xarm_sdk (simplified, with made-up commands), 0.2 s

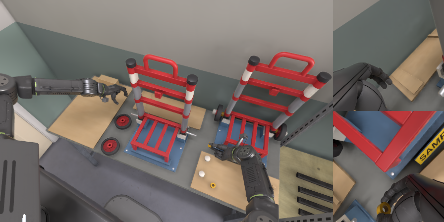R 572 -252 83, 6 96 -28, 23 -28 -93, 16, tips 13 23 104, 20 51 105, 6 52 105, -8 36 47, -18 35 42. L 573 273 134, 8 -18 -98, -98 15 -11, 51, tips 13 -7 104, 20 -71 106, 5 -72 105, -9 -34 55, -18 -33 50. Base. Camera 162 -223 890, 50 27 -83, 47 -88 0
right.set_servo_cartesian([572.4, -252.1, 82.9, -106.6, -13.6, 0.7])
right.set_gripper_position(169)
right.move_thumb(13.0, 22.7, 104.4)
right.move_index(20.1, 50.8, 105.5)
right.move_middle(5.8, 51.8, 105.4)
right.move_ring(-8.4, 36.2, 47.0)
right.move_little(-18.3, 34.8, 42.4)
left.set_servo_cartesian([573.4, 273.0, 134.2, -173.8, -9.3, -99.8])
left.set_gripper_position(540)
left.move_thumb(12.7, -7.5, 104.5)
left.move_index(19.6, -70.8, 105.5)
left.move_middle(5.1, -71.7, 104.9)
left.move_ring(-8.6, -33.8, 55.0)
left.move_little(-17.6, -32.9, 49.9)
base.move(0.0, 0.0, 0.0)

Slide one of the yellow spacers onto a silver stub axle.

right.set_servo_cartesian([583.4, -224.9, 78.9, -94.2, -14.2, -1.0])
right.set_gripper_position(8)
right.move_thumb(15.0, 37.7, 100.4)
right.move_index(19.0, 43.3, 103.1)
right.move_middle(4.8, 45.4, 102.5)
right.move_ring(-8.6, 35.6, 46.8)
right.move_little(-17.7, 34.0, 43.1)
left.set_servo_cartesian([573.4, 273.2, 134.1, -173.8, -9.3, -99.8])
left.move_thumb(12.9, -8.0, 104.2)
left.move_index(19.7, -70.7, 105.5)
left.move_middle(4.9, -72.1, 104.8)
left.move_ring(-8.7, -34.3, 55.1)
left.move_little(-17.3, -32.9, 50.0)
